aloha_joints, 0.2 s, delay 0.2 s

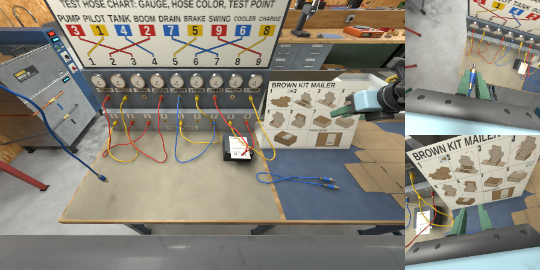R joints 125 81 -100 113 -103 67 -145, 504 -439 262, 57 0 -82, 0 -100 0, 27. L joints 166 42 -110 60 -67 115 -162, 454 399 602, 27 1 -96, 1 -100 -1, 14. Torso joints 480. Base. Head 0 47. Camera 141 0 551, 68 0 -73, 0 -100 0
[2.895, 0.731, -1.923, 1.050, -1.177, 2.011, -2.831, 0.12, 2.185, 1.417, -1.744, 1.977, -1.797, 1.177, -2.537, 0.24, 0.480, 0.000, 0.000, 0.000, 0.001, 0.819]

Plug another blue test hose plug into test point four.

[2.895, 0.730, -1.923, 1.048, -1.177, 2.012, -2.832, 0.00, 2.185, 1.417, -1.744, 1.977, -1.797, 1.177, -2.537, 0.24, 0.480, 0.000, 0.000, 0.000, 0.000, 0.818]
